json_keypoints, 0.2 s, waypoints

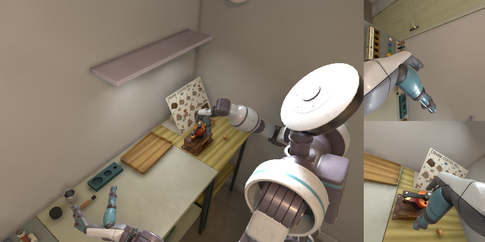R 624 -282 1004, 1 0 -100, 94 -33 1, 76, tips 22 -6 153, 22 127 154, 9 54 93. L 540 543 1252, 88 -47 11, -47 -80 36, 119, tips 21 14 152, 30 -130 154, 6 -130 154. Base. Camera 38 754 2001, 46 -63 -63, -79 -62 4
{"right": {"points": [622.8, -282.6, 1124.1, 578.5, -266.3, 1003.9, 668.8, -298.3, 1004.4], "thumb": [21.9, -5.6, 153.3], "index": [22.0, 126.9, 153.7], "middle": [8.8, 54.2, 92.8]}, "left": {"points": [434.9, 598.7, 1238.7, 507.1, 486.6, 1276.6, 573.0, 598.5, 1227.0], "thumb": [21.4, 13.5, 151.9], "index": [29.9, -129.6, 153.6], "middle": [5.8, -130.1, 154.5]}, "base": [0.0, 0.0, 0.000]}

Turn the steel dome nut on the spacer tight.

{"right": {"points": [636.9, -291.8, 1139.3, 598.5, -284.2, 1019.1, 677.0, -298.8, 1019.6], "thumb": [21.5, 11.9, 153.3], "index": [21.8, 128.9, 153.4], "middle": [8.8, 54.3, 92.2]}, "left": {"points": [435.1, 598.7, 1239.2, 507.6, 486.6, 1276.8, 573.3, 598.6, 1227.3]}, "base": [0.0, 0.3, 0.001]}
